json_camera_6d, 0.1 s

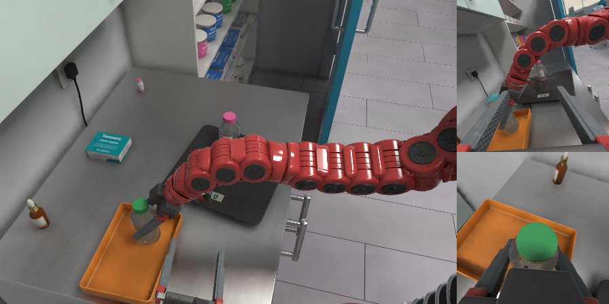R -213 171 929, -67 56 49, -9 -71 70, 58. L -58 186 715, 7 -63 77, 96 26 12, 80. Camera 863, 0 -70 -72
{"right": {"position": [-0.213, 0.171, 0.929], "rotation": [-0.737, -0.428, -0.523, -0.086, -0.708, 0.701], "gripper": 0.058}, "left": {"position": [-0.058, 0.186, 0.715], "rotation": [0.272, -0.732, -0.625, 0.959, 0.256, 0.118], "gripper": 0.080}}

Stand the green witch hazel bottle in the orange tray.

{"right": {"position": [-0.213, 0.181, 0.939], "rotation": [-0.735, -0.425, -0.528, -0.089, -0.712, 0.697], "gripper": 0.044}, "left": {"position": [-0.058, 0.185, 0.715], "rotation": [0.273, -0.732, -0.624, 0.959, 0.257, 0.118], "gripper": 0.080}}
